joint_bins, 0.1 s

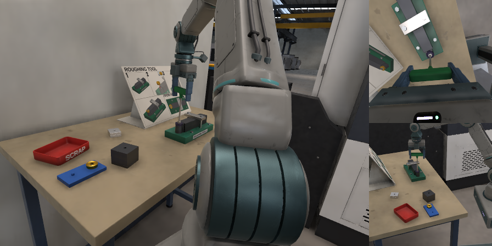R joints 44 33 20 79 -11 70 -107, 551 -293 186, 1 0 -100, -100 9 -1, 83. Torso joints 520. Base. Camera -47 198 338, 71 -62 -32, -63 -77 8

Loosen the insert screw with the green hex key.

132 129 135 129 123 128 95 170 128 128 128 128
